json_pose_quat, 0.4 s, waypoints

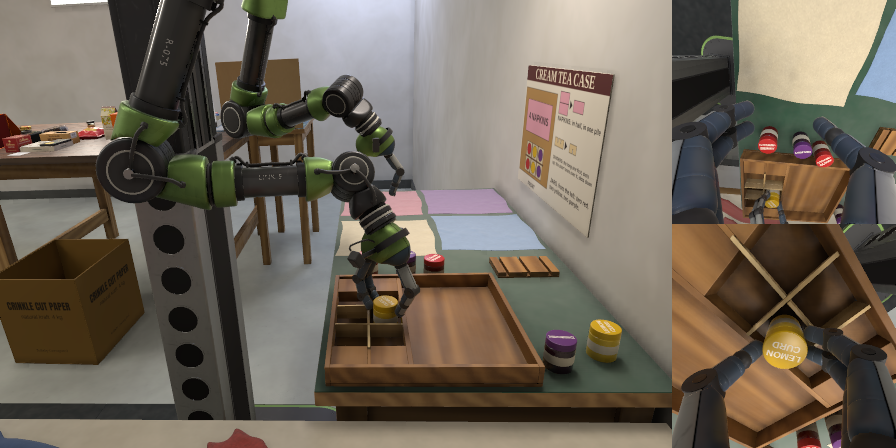R 315 -231 56, 0 0 -100, -79 61 0, 41, tips 0 -29 145, 12 29 147, -12 29 146. L 310 119 162, 0 0 -100, 100 3 0, 61, tips 0 40 145, 12 -39 146, -12 -39 146. Base. Camera 279 -957 487, -6 93 -35, 100 5 -5
{"right": {"position": [0.315, -0.231, 0.056], "rotation": [0.001, -0.441, 0.897, 0.000], "gripper": 0.041, "thumb": [0.000, -0.029, 0.145], "index": [0.012, 0.029, 0.147], "middle": [-0.012, 0.029, 0.146]}, "left": {"position": [0.310, 0.119, 0.162], "rotation": [0.000, 0.698, 0.716, -0.002], "gripper": 0.061, "thumb": [0.000, 0.040, 0.145], "index": [0.012, -0.039, 0.146], "middle": [-0.012, -0.039, 0.146]}, "base": [0.000, 0.000, 0.000]}

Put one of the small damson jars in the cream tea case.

{"right": {"gripper": 0.051, "thumb": [0.000, -0.034, 0.145], "index": [0.012, 0.032, 0.147], "middle": [-0.012, 0.032, 0.147]}}
